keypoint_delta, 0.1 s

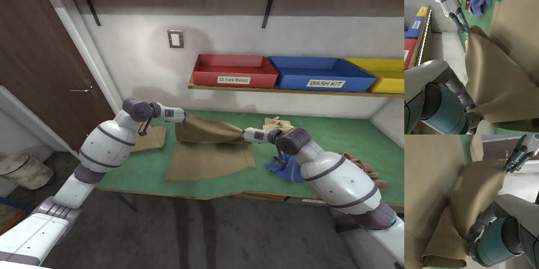R 261 525 516, 18 61 77, -97 -2 24, 0, tips 24 60 151, 29 79 153, 7 54 151. L -126 459 581, 3 65 76, -100 1 3, 0, tips 22 -51 151, 25 -70 155, 6 -64 153. Base. Head 6 46. Camera 1468, 0 72 70, 100 0 0

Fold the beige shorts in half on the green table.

R499502495505500499497500501t502524487i500482494m500496498 L498503489501498501501498501t504473488i504524490m501506497 B500500500
